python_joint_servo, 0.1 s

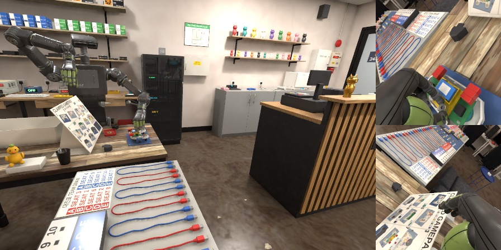R joints 142 24 -114 116 96 -69 87, 424 -44 1106, 0 0 -100, 100 0 0, 96, tips 15 -12 123, 21 106 124, 4 106 125, -13 107 122, -28 104 102. L joints 36 43 -27 84 58 -66 -13, 564 309 805, 0 1 -100, -89 45 0, 1, tips 14 -35 124, 18 -59 125, 6 -44 74, -10 -40 65, -21 -39 59. Torso joints 380. Base. Camera 1747 138 1244, -86 40 -32, 41 91 4
right.servo_j([2.482, 0.421, -1.987, 2.016, 1.667, -1.197, 1.526])
right.gripper.move(0.096)
right.move_thumb(0.015, -0.012, 0.123)
right.move_index(0.021, 0.106, 0.124)
right.move_middle(0.004, 0.106, 0.125)
right.move_ring(-0.013, 0.107, 0.122)
right.move_little(-0.028, 0.104, 0.102)
left.servo_j([0.621, 0.751, -0.470, 1.465, 1.013, -1.145, -0.220])
left.gripper.move(0.001)
left.move_thumb(0.014, -0.035, 0.124)
left.move_index(0.018, -0.059, 0.125)
left.move_middle(0.006, -0.044, 0.074)
left.move_ring(-0.010, -0.040, 0.065)
left.move_little(-0.021, -0.039, 0.059)
torso.move(0.380)
base.move(0.000, 0.000, 0.000)

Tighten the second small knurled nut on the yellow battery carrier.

left.servo_j([0.620, 0.750, -0.471, 1.468, 1.012, -1.146, -0.217])
left.gripper.move(0.000)
left.move_thumb(0.021, -0.077, 0.099)
left.move_index(0.025, -0.020, 0.099)
left.move_middle(0.006, -0.044, 0.071)
left.move_ring(-0.010, -0.040, 0.063)
left.move_little(-0.020, -0.039, 0.057)
